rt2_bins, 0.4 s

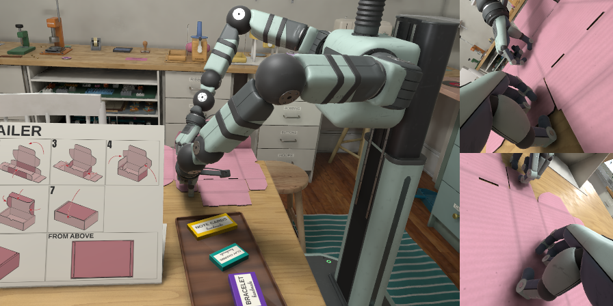R 498 -105 740, -7 8 -99, 68 73 1, 15, tips 14 20 90, 14 58 91, 5 37 62, -8 34 55. L 499 71 740, 2 -18 -98, -13 97 -18, 16, tips 14 -19 90, 14 -59 91, 5 -36 63, -8 -34 56. Base. Camera 514 985 1271, -12 -90 -41, -99 10 6

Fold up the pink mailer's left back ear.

0 128 128 128 128 128 128 194 128 128 128 127 128 127 128 128 128 128 128 128 129 120 141 98 123 128 241 128 127 128 128 128 128 128 128 128 128 128 128 128 128 128
